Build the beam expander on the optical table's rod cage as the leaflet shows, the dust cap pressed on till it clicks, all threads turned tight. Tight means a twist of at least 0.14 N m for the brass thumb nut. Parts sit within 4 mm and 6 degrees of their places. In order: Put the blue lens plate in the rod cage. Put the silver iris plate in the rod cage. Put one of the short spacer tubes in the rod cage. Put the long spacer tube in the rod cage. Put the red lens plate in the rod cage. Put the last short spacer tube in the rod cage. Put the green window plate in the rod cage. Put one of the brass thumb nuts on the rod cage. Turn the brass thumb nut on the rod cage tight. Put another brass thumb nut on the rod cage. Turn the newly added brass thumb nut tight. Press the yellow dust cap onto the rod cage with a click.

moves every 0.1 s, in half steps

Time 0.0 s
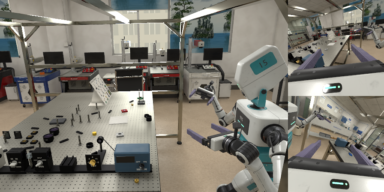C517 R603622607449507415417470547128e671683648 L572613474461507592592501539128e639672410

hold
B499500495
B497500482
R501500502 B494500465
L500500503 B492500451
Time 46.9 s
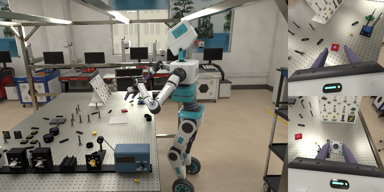C517 R499631806429570511515500599053e606610837 L466651710459572556581501559069e524637613

L454512400500470500500
L453512398498470501500
L454512397498470501500
L455514399500470500500
L455514399500472500500
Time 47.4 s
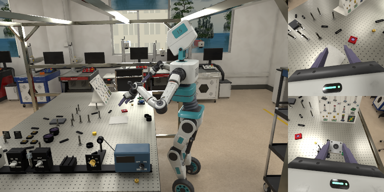C517 R499631806429570511515500599053e606609837 L453655682444571542561501579069e535630597

L455512399498472501500e535492473
L457512397498470501500e533498480
L457512397500470503500
L456512396500470503500
L457512397500470500500
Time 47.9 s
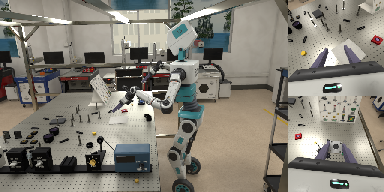C517 R499631806429570511515500599053e606610837 L441658653434570526537501593069e544629591

L457512397500470500500
L458512396498470501500
L458512396498470501500
L458512396500470500500
L458512396500470500500
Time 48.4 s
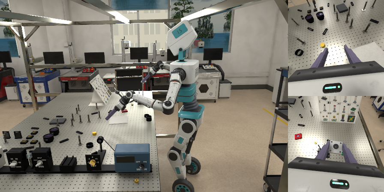C517 R499631806429570511515500599053e606610837 L430661624429570507510501599069e546629591

L458512396498470501500
L460510398500470503500
L460510398500470503500
L460510398498470501500
L460510398498470501500
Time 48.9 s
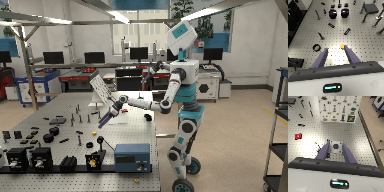C517 R499631806429570511515500599053e606610837 L419665595430570487482500598069e540629593

L460510398500470500500
L460512398500470500500
L462512401498472501500
L467518412498474501500
L473524431498478501500
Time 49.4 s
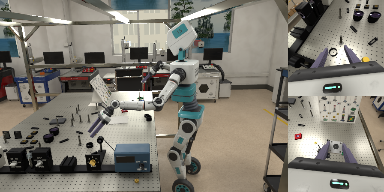C517 R499631806429570511515500599053e606610837 L409669567436570469456500590069e527625599

L483530462498488501500e472488516
L494530487
L499516496
L500506500
hold
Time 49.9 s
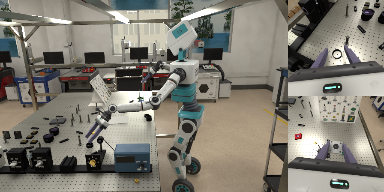C517 R499631806429570511515500599053e606610837 L407674562437570465451500587069e523624602

hold
L498500501
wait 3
L500514500
L500528500
L501534502
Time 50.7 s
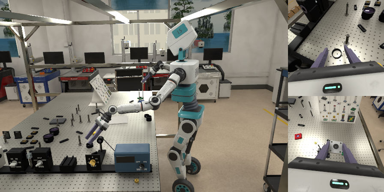C517 R499631806429570511515500599053e606610837 L407678562437570465451500587069e522625603

L500532503
L500530500
L500526500
L500516500
hold
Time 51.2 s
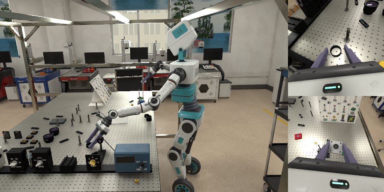C517 R499631806429570511515500599053e606610837 L407685562437570465451500587069e521627605

hold
L500500500500500500474
L500500500
hold
hold
hold
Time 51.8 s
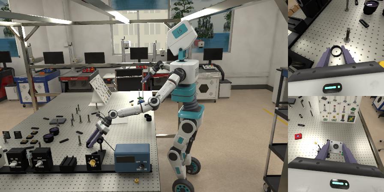C517 R499631806429570511515500599053e606610837 L407685562437570465451500587046e521627605

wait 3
L500480500
L501460502
L506442513500502500500
L510434531500508500500
L521440558500516500500
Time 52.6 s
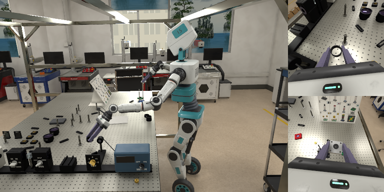C517 R499631806429570511515500599053e606610837 L408673565436569466454500589046e525625600

L529450583502524499500
L535458596502526499500
L535460599503528500500
L536464601502528499500
L536462601502526499500
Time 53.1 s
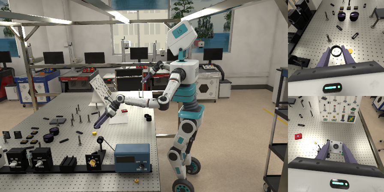C517 R499631806429570511515500599053e606610837 L417661591430569482476500597046e538621589

L535462599500526500500
L535462599500528500500
L535462599502528499500
L538462599502526499500
L538462599500526500500e499484493
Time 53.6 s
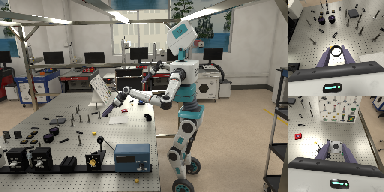C517 R499631806429570511515500599053e606610837 L427650619428569500501500600046e542618586

L536462598500528500500
L536462598502528499500
L536460601502528499500
L538462599502526499500
L538462599501526502500
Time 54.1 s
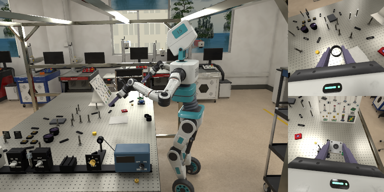C517 R499631806429570511515500599053e606610837 L437640646430569518525501597046e538612585

L539464601501528502500
L539468601502528499500
L540472602502528499500
L540478605502528499500
L540484605502528499500
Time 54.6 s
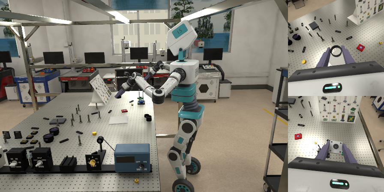C517 R499631806429570511515500599053e606610837 L448632674437570535549500587046e527610591

L540488605501530502500
L543494605501530502500
L544498604500528500500
L544502604500528500500
L543506603502528499500
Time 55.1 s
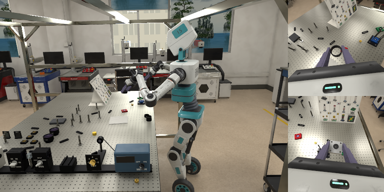C517 R499631806429570511515500599053e606610837 L459630704449570551571501570046e515621608

L543508603502528499500
L543510603501528502500
L543510603501526502500
L545508601500526500500
L546510600500528500500
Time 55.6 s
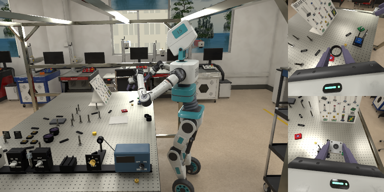C517 R499631806429570511515500599053e606610837 L471633733464570562587501550046e506627629

L545510601502528499500
L543508600502528499500
L543508600501528502500
L546510600501526502500
L545510599502526499500
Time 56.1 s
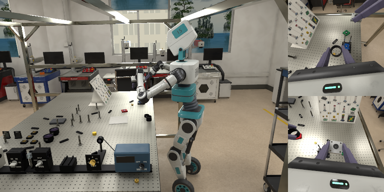C517 R499631806429570511515500599053e606610837 L483636761482570569597501525046e502627650

L545508599502528499500
L544510597501526502500
L540514587501524502500e513496573
L533518572503520500500
L519526544502512499500
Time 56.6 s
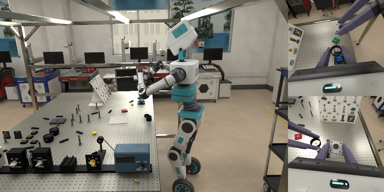C517 R499631806429570511515500599053e606609837 L494640786499570572600501501046e504626671

L506530516
L501520502
L499508498
hold
hold
